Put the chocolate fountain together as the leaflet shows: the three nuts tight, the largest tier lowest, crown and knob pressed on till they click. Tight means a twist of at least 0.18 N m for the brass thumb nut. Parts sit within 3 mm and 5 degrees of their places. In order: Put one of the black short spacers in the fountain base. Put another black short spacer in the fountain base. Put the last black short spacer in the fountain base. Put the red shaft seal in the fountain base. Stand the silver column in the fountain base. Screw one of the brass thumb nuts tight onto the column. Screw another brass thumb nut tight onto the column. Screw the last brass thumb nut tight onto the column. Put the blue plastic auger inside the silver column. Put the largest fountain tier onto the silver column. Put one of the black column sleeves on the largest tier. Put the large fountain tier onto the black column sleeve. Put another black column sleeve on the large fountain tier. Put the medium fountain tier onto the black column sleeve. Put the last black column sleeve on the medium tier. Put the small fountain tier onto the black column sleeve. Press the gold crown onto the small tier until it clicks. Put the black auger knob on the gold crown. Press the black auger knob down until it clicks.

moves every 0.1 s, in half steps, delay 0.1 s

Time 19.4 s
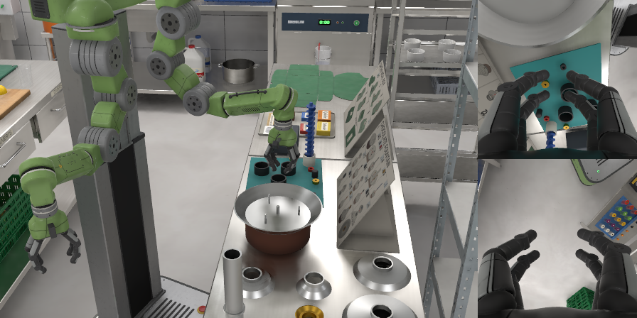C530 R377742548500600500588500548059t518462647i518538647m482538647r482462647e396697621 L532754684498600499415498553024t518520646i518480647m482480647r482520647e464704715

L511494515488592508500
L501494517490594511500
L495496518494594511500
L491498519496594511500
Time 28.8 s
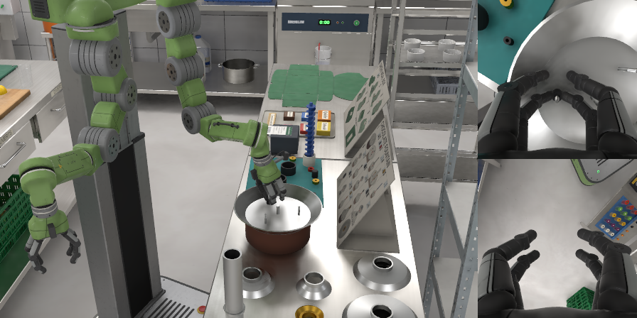C530 R377743548500600500588500548059t518462647i518538647m482538647r482462647e396697621 L522764652523597512547500412024t518520646i518480647m482486645r482514645e461716705

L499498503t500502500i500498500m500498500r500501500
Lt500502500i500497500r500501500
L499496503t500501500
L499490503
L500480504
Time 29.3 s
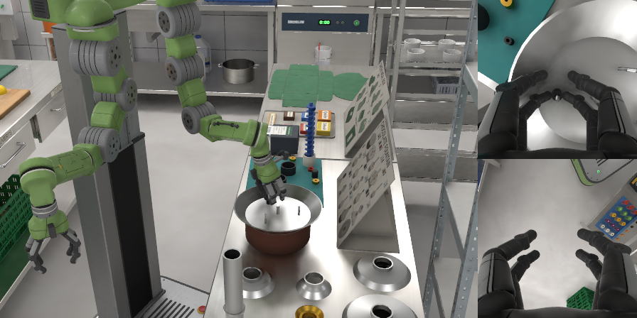C530 R377743548500600500588500548059t518462647i518538647m482538647r482462647e396697621 L522763652523597512547500412029t518522646i518477647m482484645r482516646e461716705

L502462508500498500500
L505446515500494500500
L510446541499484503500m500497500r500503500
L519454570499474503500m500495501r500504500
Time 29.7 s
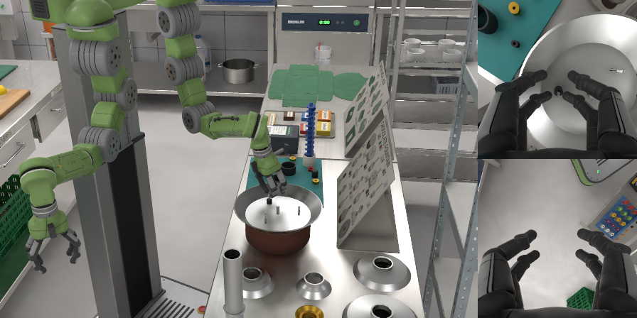C530 R377743548500600500588500548059t518462647i518538647m482538647r482462647e396697621 L522755654522597512550499414029t518522646i518477647m482484645r482517646e462715705

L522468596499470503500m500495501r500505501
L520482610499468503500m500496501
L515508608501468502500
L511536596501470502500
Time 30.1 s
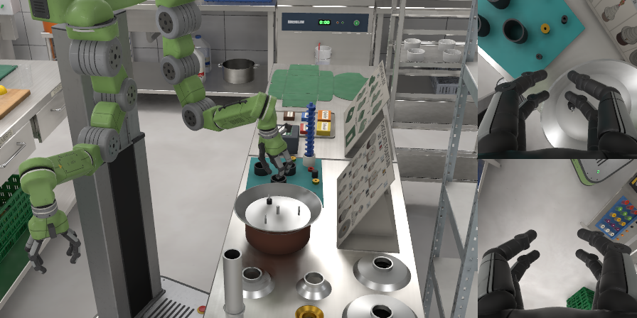C530 R377742548500600500588500548059t518462647i518538647m482538647r482462647e396697621 L527749675517597515568499427029t518522646i518477647m482479646r482521646e460715712

L509566577502472499500r500501500
L507588558504478498500
L504592538505484497500
L500584520505490496500
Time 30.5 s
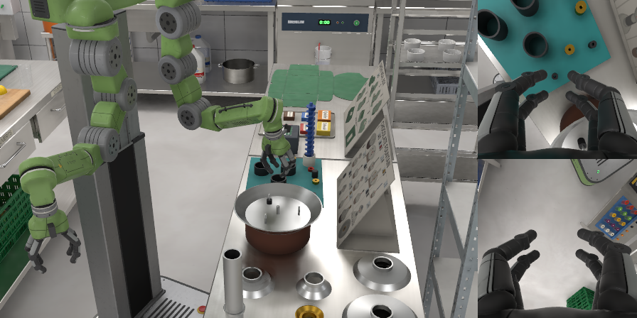C530 R377742548500600500588500548059t518462647i518538647m482538647r482462647e396697621 L529764690513597519581501441029t518522646i518477647m482478646r482522646e456718717

L497564508
L497542503
L498520501
hold
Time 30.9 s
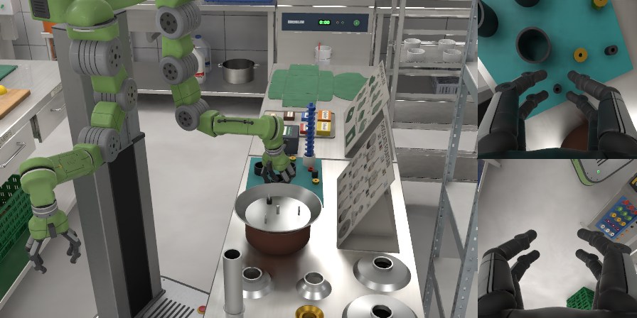C530 R377742548500600500588500548059t518462647i518538647m482538647r482462647e396697621 L529777692514597521583501444029t518522646i518477647m482478646r482522646e454719718

hold
hold
hold
L498514501t500498500i500503500m500502500r500498500
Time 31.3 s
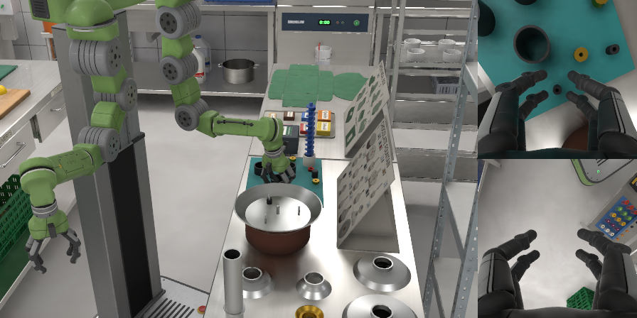C530 R377742548500600500588500548059t518462647i518538647m482538647r482462647e396697621 L529777692514597521583500444029t518522646i518477647m482478646r482522646e454719718

L498530501t500496499i500508498m500506498r500493498
L500534500t500499500i500502500m500501500r500498500
L500528500t500495499i500507498m500507498r500493498
L499516503t500501501i500498501m500498501r500502501
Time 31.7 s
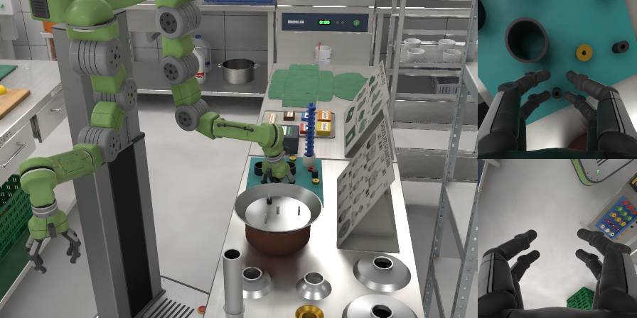C530 R377742548500600500588500548059t518462647i518538647m482538647r482462647e396697621 L529784691514597521583500444021t518519646i518482646m482482646r482518646e454719718

hold
L499500503
Lt500501500i500498500
Lm500509501r500490501
Lm500517494r500483494
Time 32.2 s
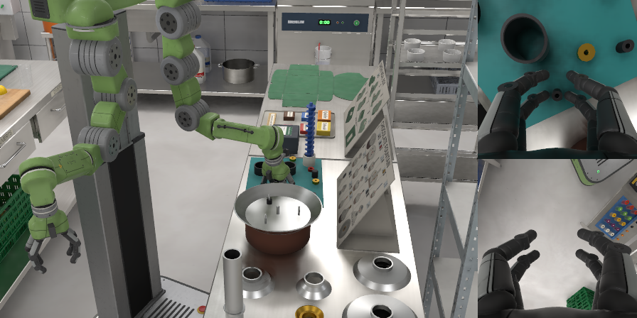C530 R377742548500600500588500548059t518462647i518538647m482538647r482462647e396697621 L529784692514597521583500444024t518520647i518480647m482480646r482520646e454719718

Lm500517493r500483493
Lm500517493r500483493
Lm500517492r500483492
hold
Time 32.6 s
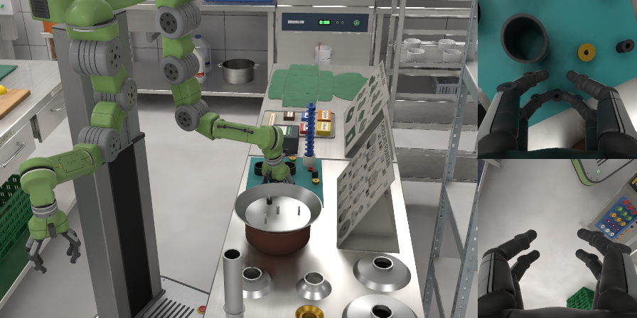C530 R377742548500600500588500548059t518462647i518538647m482538647r482462647e396697621 L529784692514597521583500444025t518520647i518480647m482486645r482514646e454719718

hold
hold
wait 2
L498482501
L498462501500498500500
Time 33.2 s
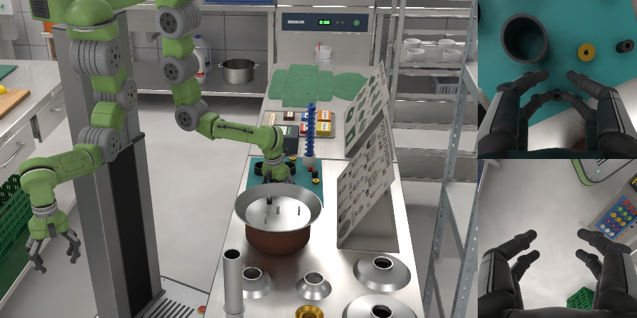C530 R377742548500600500588500548059t518462647i518538647m482538647r482462647e396697621 L529784692514597521583500444025t518520647i518480647m482486645r482514646e454719718

L502440499500496500500
L508420494500494500500
L518404483500490500500
L525398469500486500500
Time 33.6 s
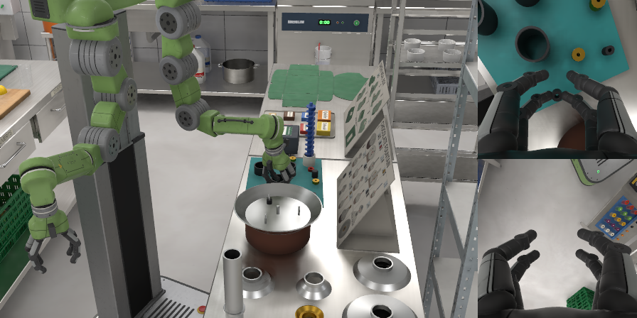C530 R377742548500600500588500548059t518462647i518538647m482538647r482462647e396697621 L530769690514597521585499447025t518520647i518480647m482486645r482514646e457718716

L530402451501484502500
L529412434501484502500
L527432415501484502500
L523452401500484500500
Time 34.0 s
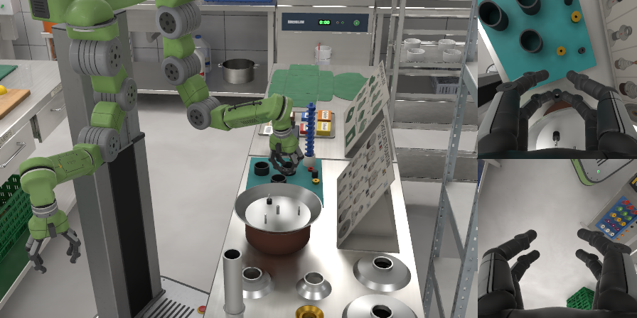C530 R377742548500600500588500548059t518462647i518538647m482538647r482462647e396697621 L536750678512597523590499457025t518520647i518480647m482486645r482514646e471711705

L518470392500486500500
L515486389500486500500
L513498390498484501500
L513504395497484499500
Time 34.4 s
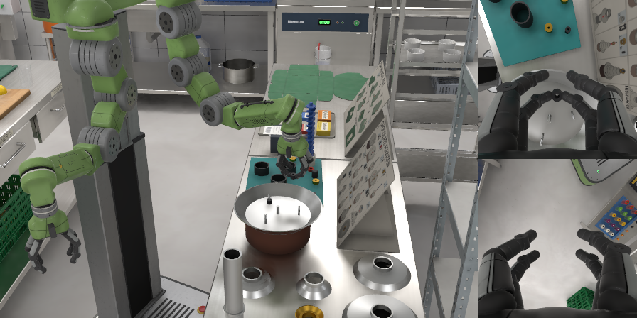C530 R377743548500600500588500548059t518462647i518538647m482538647r482462647e396697621 L540745654508596526594500467025t518520647i518480647m482486645r482514646e482700688

L510512416497488499500
L507522439497492499500
L504528470497494499500
L501528493
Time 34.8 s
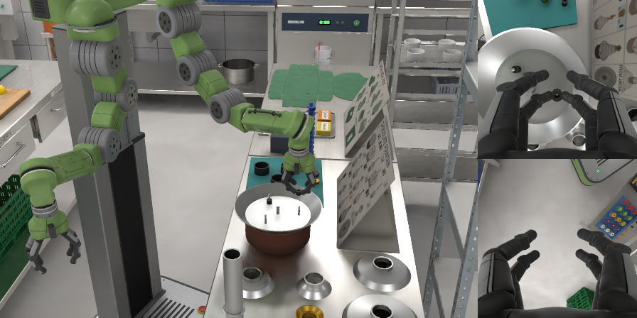C530 R377743548500600500588500548059t518462647i518538647m482538647r482462647e396697621 L542748636506596526597501476025t518520647i518480647m482486645r482514646e487693678

L499518503
hold
L499500503
L499500503499500498500
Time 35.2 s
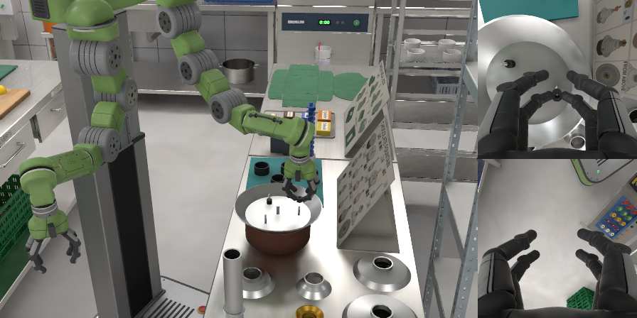C530 R377742548500600500588500548059t518462647i518538647m482538647r482462647e396697621 L542751636506596526597500476025t518520647i518480647m482486645r482514646e487694678

hold
hold
hold
L500502504
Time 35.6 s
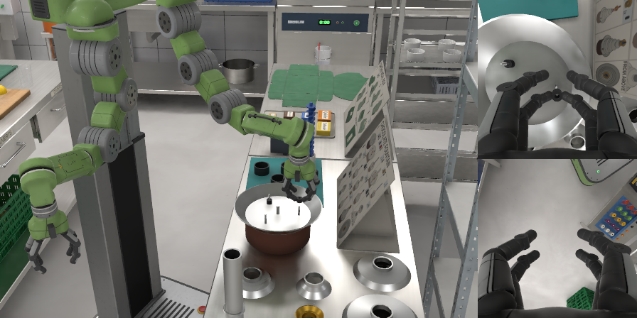C530 R377743548500600500588500548059t518462647i518538647m482538647r482462647e396697621 L542752636507596525597500476025t518520647i518480647m482486645r482514646e487695678

L500504504
L499506503
L499506503
L499508503
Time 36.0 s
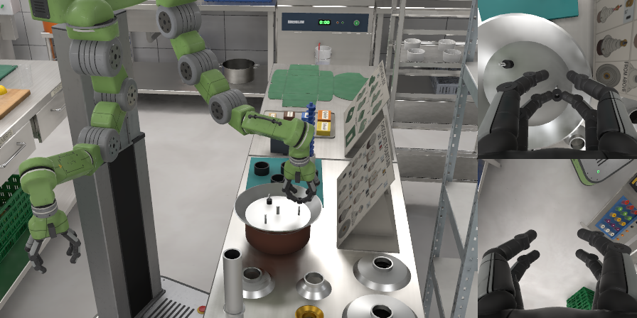C530 R377743548500600500588500548059t518462647i518538647m482538647r482462647e396697621 L542753636507596525597500477025t518520647i518480647m482486645r482514646e487695678

L499510503
L499510503
L499510503
L497510503
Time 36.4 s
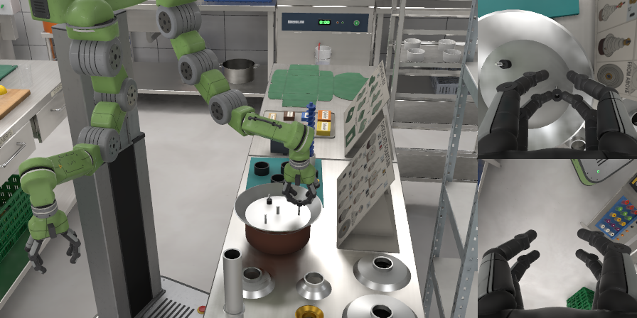C530 R377743548500600500588500548059t518462647i518538647m482538647r482462647e396697621 L542756636506596526597500477025t518520647i518480647m482486645r482514646e487695678

L497510503
L499508503
L501508502
L499508503
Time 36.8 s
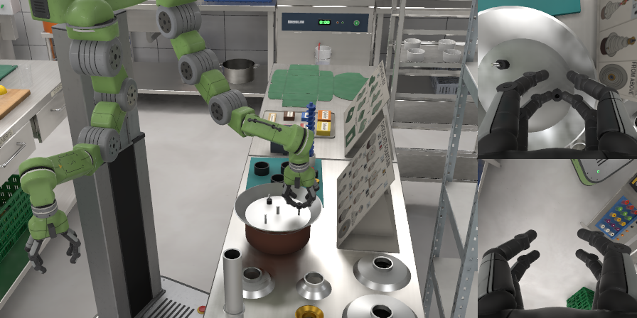C530 R377743548500600500588500548059t518462647i518538647m482538647r482462647e396697621 L542758636506596526597500477025t518520647i518480647m482486645r482514646e487695678

L499510503
L499510503
L499510503
L499510503
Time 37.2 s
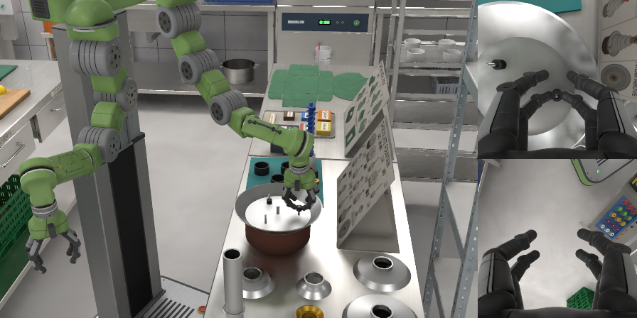C530 R377743548500600500588500548059t518462647i518538647m482538647r482462647e396697621 L542760636506596526597500476025t518520647i518480647m482486645r482514646e487695678

L499510503
L499510503
L499510503
L499508503
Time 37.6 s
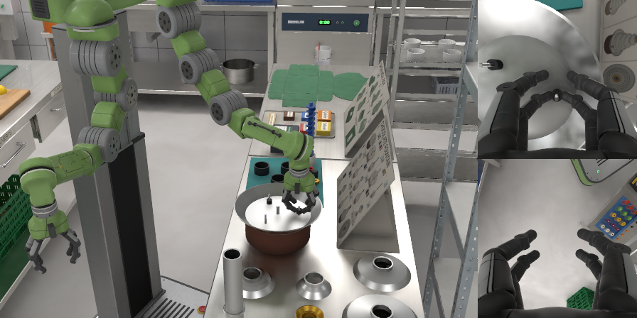C530 R377743548500600500588500548059t518462647i518538647m482538647r482462647e396697621 L542763636506596526597500476025t518520647i518480647m482486645r482514646e487696678

L499508503
hold
L499500503
hold
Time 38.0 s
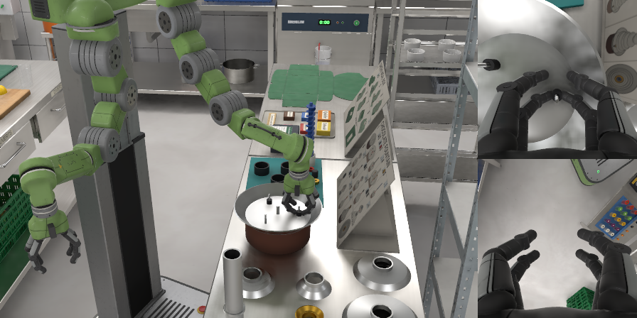C530 R377743548500600500588500548059t518462647i518538647m482538647r482462647e396697621 L542764636506596525597500477025t518520647i518480647m482486645r482514646e487696678

hold
Lm500509497r500491497
L499496503m500501500r500499500
Lt500501500i500499500m500499500r500501500
Lt500502500i500498500m500499500r500501500
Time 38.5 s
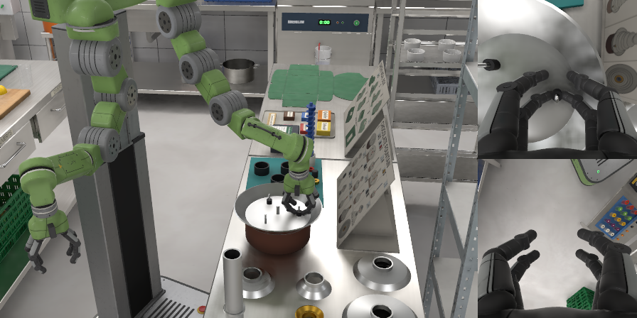C530 R377743548500600500588500548059t518462647i518538647m482538647r482462647e396697621 L542764636507596525597500476025t518520647i518480647m482485646r482515646e487696678

L499498503t500503500i500497500m500498499r500502499
L499494503t500502500i500498500
L499480503
L500466504m500496501r500504501
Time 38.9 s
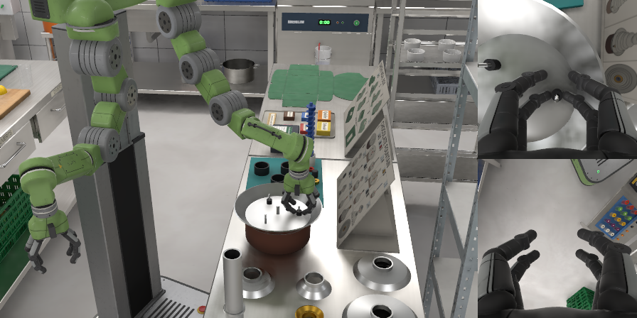C530 R377743548500600500588500548059t518462647i518538647m482538647r482462647e396697621 L542763636507596525597500476030t518523647i518477647m482483645r482517645e487696678

L506452522t500499500m500495501r500505501
L511444543498496501500r500505501
L521450574499492503500m500497501
L532460602499490503500
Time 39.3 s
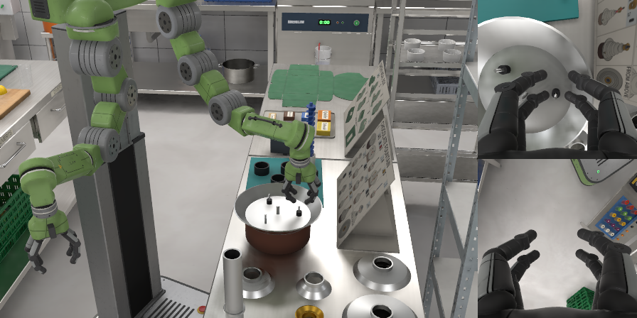C530 R377743548500600500588500548059t518462647i518538647m482538647r482462647e396697621 L544752642506597524598499478030t518523647i518477647m482479646r482521646e486698684

L537476617498488501500
R499498503 L538494621500488500500
L536522620501488502500
L533544615503486501500
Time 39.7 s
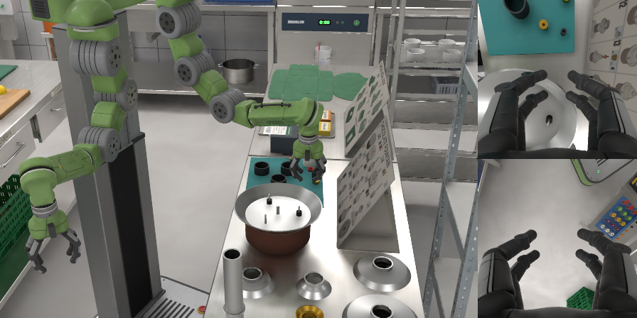C530 R377742548500600500588500548059t518462647i518538647m482538647r482462647e396697621 L552749667504597523599499486029t518522647i518477647m482477647r482522646e487702697

L526566605503484501500
L522578591502484499500
L517584576504486498500
L513580560504488498500
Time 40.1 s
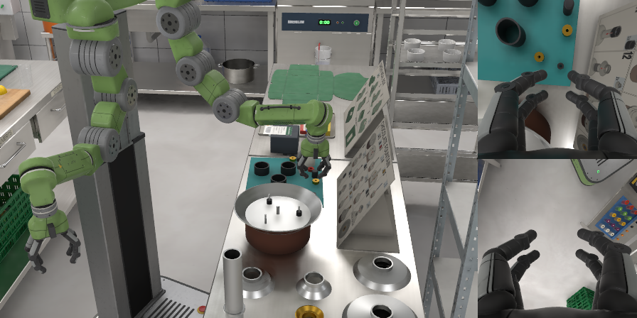C530 R377742548500600500588500548059t518462647i518538647m482538647r482462647e396697621 L558764688499597525600501498029t518522647i518477647m482477647r482522646e488706705

L505562535
L501544513501498497500
L499522503
hold
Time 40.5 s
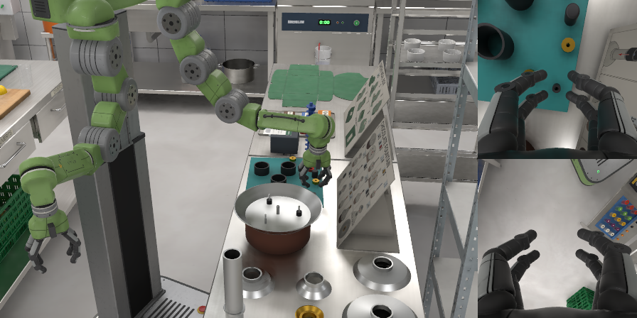C530 R377742548500600500588500548059t518462647i518538647m482538647r482462647e396697621 L560777694498597526600501503029t518522647i518477647m482477647r482522646e489707706

L498498501499500498500
hold
hold
hold
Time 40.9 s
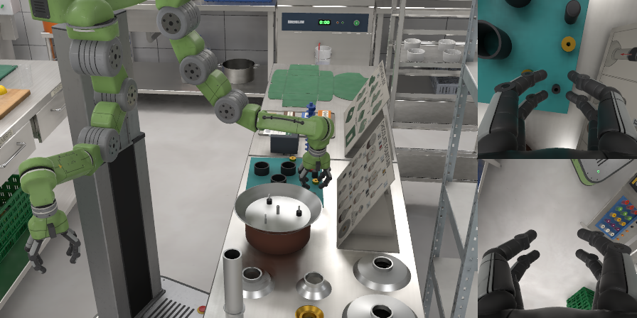C530 R377742548500600500588500548059t518462647i518538647m482538647r482462647e396697621 L560777694499597526600500503029t518522647i518477647m482477647r482522646e489707706

hold
hold
L500498500
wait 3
L495516503t500498500i500502500m500502500r500498500
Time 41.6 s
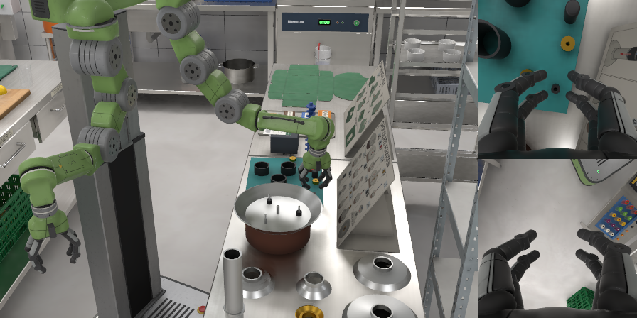C530 R377742548500600500588500548059t518462647i518538647m482538647r482462647e396697621 L560777694499597526600500503029t518522647i518477647m482477647r482522646e489707706

L492532502t500493498i500510497m500510497r500490497
L494534501t500498499i500503499m500503499r500498499
L496530502t500501501i500500501m500499501r500501501
L499518503t500503501
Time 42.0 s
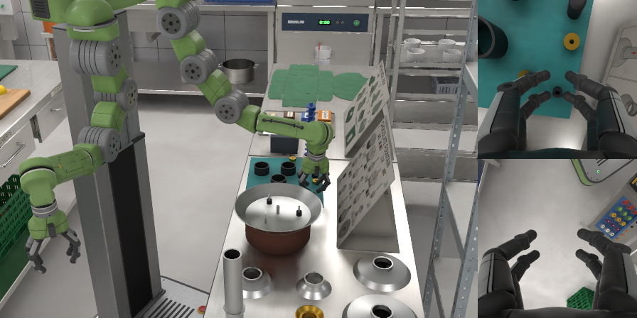C530 R377742548500600500588500548059t518462647i518538647m482538647r482462647e396697621 L559783694499597526600500503020t518518645i518482645m482483645r482517645e489707706

Li500498501m500498501
hold
L498500501r500501500
Lm500499500
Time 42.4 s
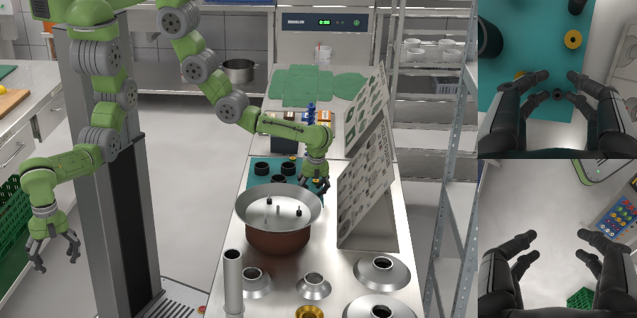C530 R377742548500600500588500548059t518462647i518538647m482538647r482462647e396697621 L559784694499597526600500503025t518521646i518479647m482480647r482520647e489707706

L501498502
hold
hold
L498498501
hold
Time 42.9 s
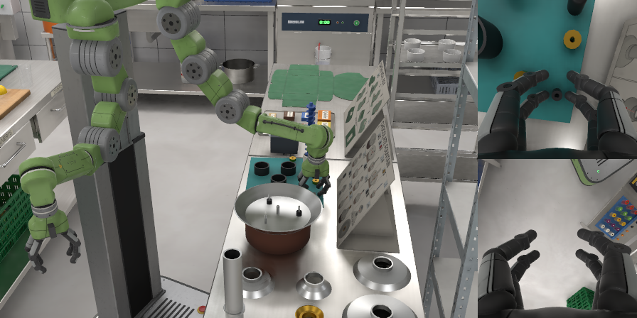C530 R377742548500600500588500548059t518462647i518538647m482538647r482462647e396697621 L559784694499597526600500503025t518521646i518479647m482479647r482520646e489707706

hold
Lm500509500r500491500
Lm500517493r500483493
Lm500517493r500483493
Lm500517492r500483492
Lm500517492r500483492
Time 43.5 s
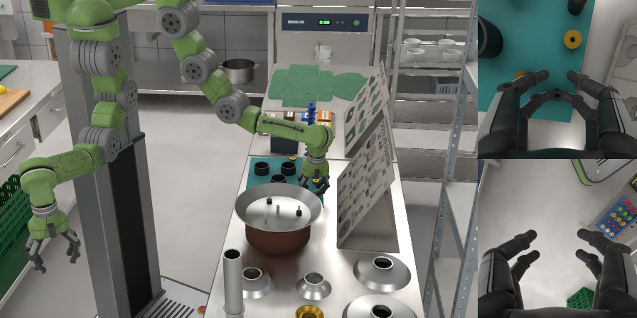C530 R377742548500600500588500548059t518462647i518538647m482538647r482462647e396697621 L559784694499597526600500503025t518521646i518479647m482486645r482514645e489707706

hold
hold
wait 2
L499480503
L498460501
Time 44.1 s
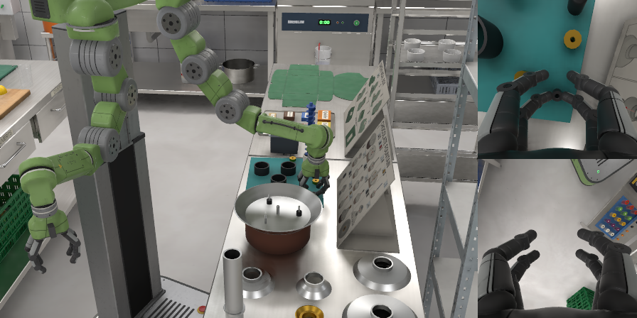C530 R377742548500600500588500548059t518462647i518538647m482538647r482462647e396697621 L559784694499597526600500503025t518521646i518479647m482486644r482514645e489707706

L491436491500504500500
L485416478500510500500
L475406461500520500500
L465406443501526502500
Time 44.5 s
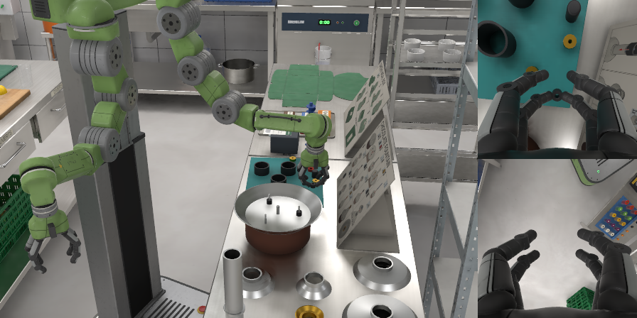C530 R377742548500600500588500548059t518462647i518538647m482538647r482462647e396697621 L557769691502597525600499497025t518521646i518479647m482486644r482514645e484708705

L457412432501528502500e483494477
L454418424501528502500e487494471
L450434415502528504500
L446452406500530504500
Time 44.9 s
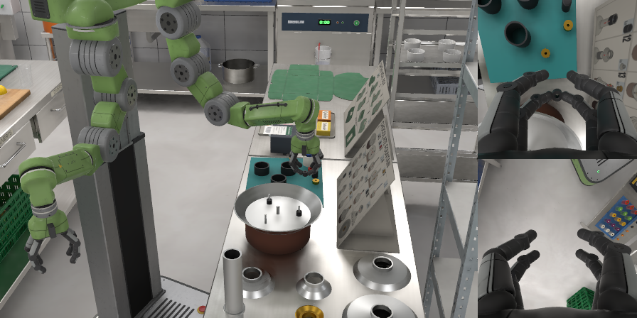C530 R377742548500600500588500548059t518462647i518538647m482538647r482462647e396697621 L548750675507597525597499476025t518521646i518479647m482486644r482514645e480707700

L441468402499530503500
L438480399501530502500
L437490397501530502500
L438496399498530501500
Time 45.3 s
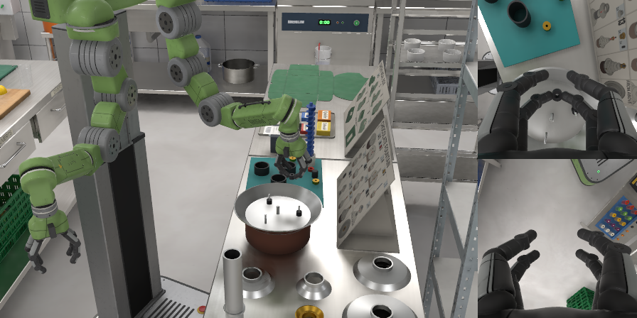C530 R377743548500600500588500548059t518462647i518538647m482538647r482462647e396697621 L535744653512596524589500455025t518521646i518479647m482486644r482514645e475703691

L439504401498532501500
L440508404498532501500
L449514418498528501500
L461522439498524501500
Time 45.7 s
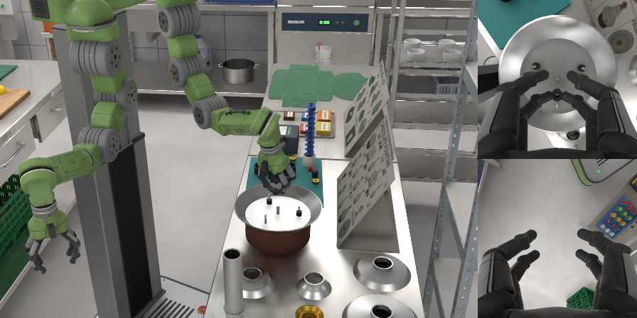C530 R377743548500600500588500548059t518462647i518538647m482538647r482462647e396697621 L522745631517596520576500435025t518521646i518479647m482486644r482514645e471702682

L478528466498516501500
L490528487
L497518499
hold
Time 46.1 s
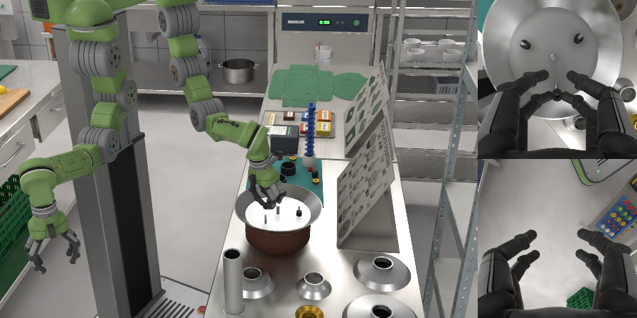C530 R377743548500600500588500548059t518462647i518538647m482538647r482462647e396697621 L517751624518596519570501428025t518521646i518479647m482486644r482514645e470703680

hold
hold
hold
hold
L499500503
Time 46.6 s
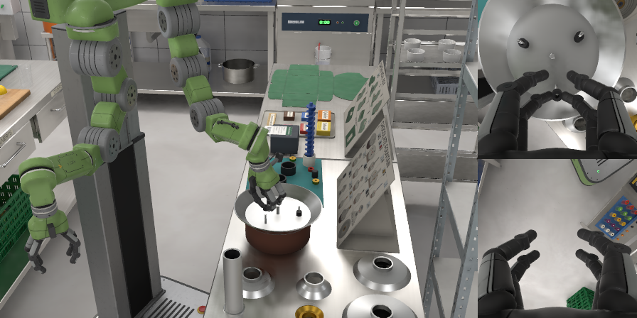C530 R377743548500600500588500548059t518462647i518538647m482538647r482462647e396697621 L517751624518597518570500428025t518521646i518479647m482486644r482514645e470703680

L498504505
L498506505
L497508503
L497508503
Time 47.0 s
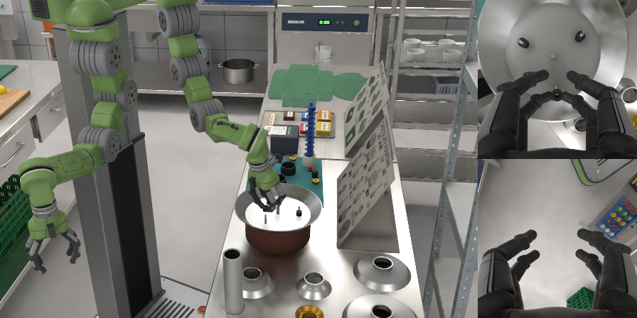C530 R377743548500600500588500548059t518462647i518538647m482538647r482462647e396697621 L517753625518597518570500428025t518521646i518479647m482486644r482514645e470703681

L497508503
L499508503
L501510502
L499510503
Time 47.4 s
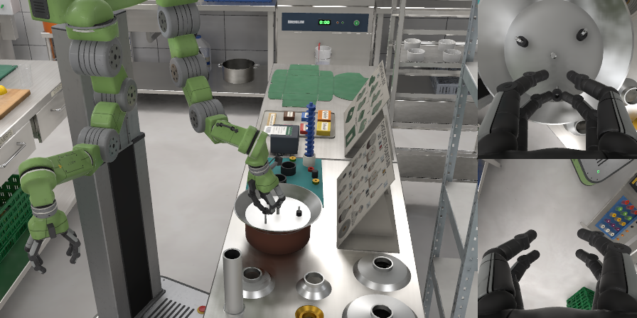C530 R377743548500600500588500548059t518462647i518538647m482538647r482462647e396697621 L517755625518597518570500428025t518521646i518479647m482486644r482514645e470704681

L499510503
L499510503
L499510503
L499510503
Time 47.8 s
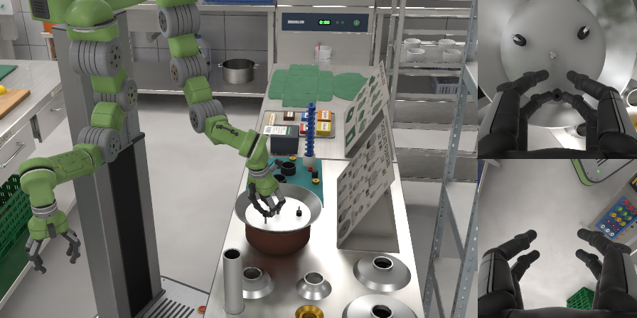C530 R377743548500600500588500548059t518462647i518538647m482538647r482462647e396697621 L517758625518597518570500428025t518521646i518479647m482486644r482514645e469704681

L499510503
L499508503
L499510503
L499510503
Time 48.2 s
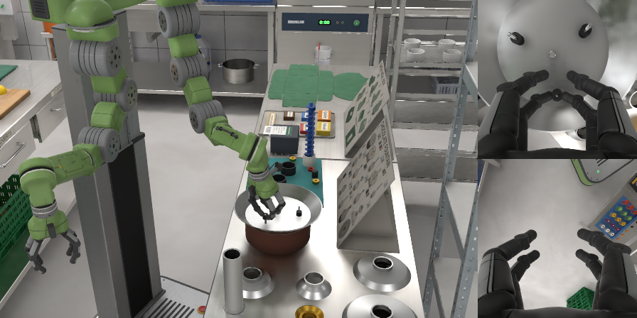C530 R377743548500600500588500548059t518462647i518538647m482538647r482462647e396697621 L517760625518597518570500428025t518521646i518479647m482486644r482514645e469705681

L500510504
L499510503
L499510503
L499508503
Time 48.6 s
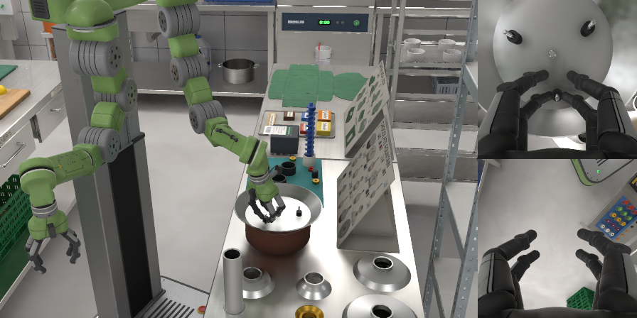C530 R377743548500600500588500548059t518462647i518538647m482538647r482462647e396697621 L517763625518597518570500428025t518521646i518479647m482486644r482514645e469705682

L499508503
L499508503
hold
hold
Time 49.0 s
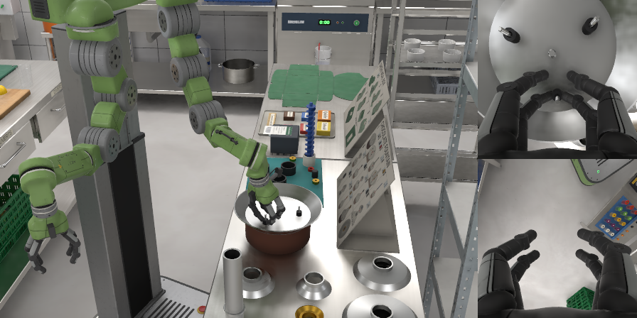C530 R377743548500600500588500548059t518462647i518538647m482538647r482462647e396697621 L517764625518597518570500428025t518521646i518479647m482486644r482514644e469705682

hold
L499496503m500513495r500487495
Lm500504498r500496498
Lm500499500r500501500
